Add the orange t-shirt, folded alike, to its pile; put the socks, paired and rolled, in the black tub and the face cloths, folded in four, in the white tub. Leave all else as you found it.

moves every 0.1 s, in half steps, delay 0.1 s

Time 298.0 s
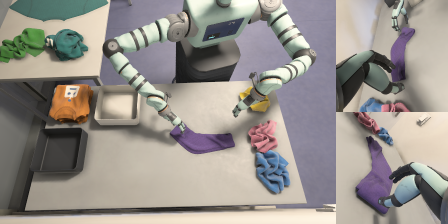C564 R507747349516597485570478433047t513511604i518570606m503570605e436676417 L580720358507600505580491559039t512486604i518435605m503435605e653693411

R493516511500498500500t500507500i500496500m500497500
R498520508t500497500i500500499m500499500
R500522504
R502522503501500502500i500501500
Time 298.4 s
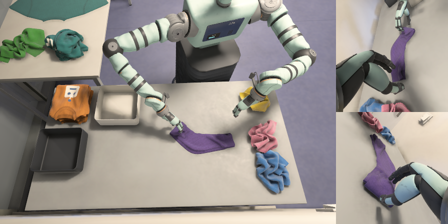C564 R506751350516597485571478433042t513514604i518567605m503568605e436677417 L580720358507600505580491559039t512486604i518435605m503435605e653693411

R502520503t500498500
R504516502
R501512502t500503500i500497500m500497500
Ri500498500m500499500
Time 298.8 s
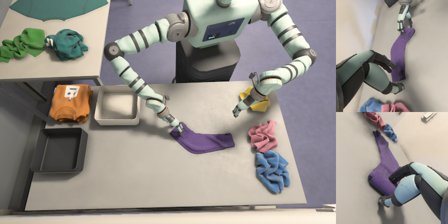C564 R506756350516598485571478433044t513511604i518568605m503568605e436683417 L580720358507600505580491559039t512486604i518435605m503435605e653693411

R502500503497500499500t500508499i500495499m500497499
R504500502495500496500t501513498i500492499m500496499
R503500501495500496500t501513498m500495499
R503500501495500496500t501513498i500491499m500494499
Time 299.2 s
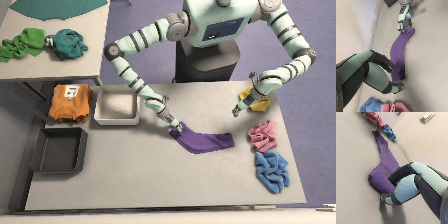C564 R506757350518597483571476434028t513522603i518561605m503564605e436684417 L580721358507600505580491559039t512486604i518435605m503435605e653693411

R504498500t500511498i500492499m500494499
R505496501496500498500t500509498i499492499m500494499
R504496502495500496500t500507499i499493499m500494500
R503498501495500496500t500505499i500494499m500495500
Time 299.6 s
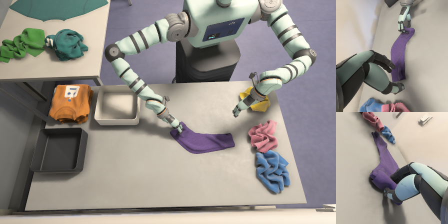C564 R507757350521596481570472434010t514532601i517553604m503557604e436686418 L580720358507600505580491559039t512486604i518435605m503435605e653693411

R503498498495500496500t500505499i500495499m500495500
R506498499t501506499i500494499m500496500
R507498500498500497500t501506498m500496499
R506498499495500496500t501507498i500493498m500496499
